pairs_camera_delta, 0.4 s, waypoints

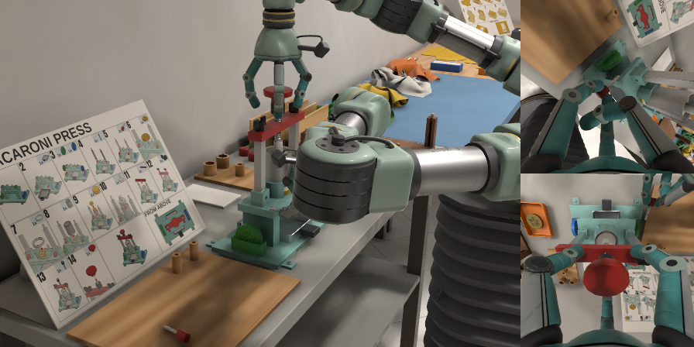R 33 -134 1266, -1 93 37, -86 18 -48, 77, tips 0 -47 147, 40 23 146, -40 23 146. L 50 57 1191, -47 64 61, -66 -71 23, 24, tips 0 -28 102, 14 -7 150, -13 -8 150. Base. Camera 620, 0 -93 -37

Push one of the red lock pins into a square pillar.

R: position x=+14 y=-62 z=-9 rotation rx=-1.1 ry=-4.9 rz=+3.5 grip=+1 thumb thumb_x=+0 thumb_y=+0 thumb_z=+0 index index_x=+0 index_y=+1 index_z=+0 middle middle_x=+0 middle_y=+0 middle_z=+0 | L: position x=+65 y=-40 z=+105 rotation rx=+0.4 ry=-3.3 rz=-1.3 grip=-15 thumb thumb_x=+0 thumb_y=+0 thumb_z=-1 index index_x=-7 index_y=+1 index_z=-2 middle middle_x=+8 middle_y=+1 middle_z=-3 | base forward=+0 left=+0 turn_left=+0.0
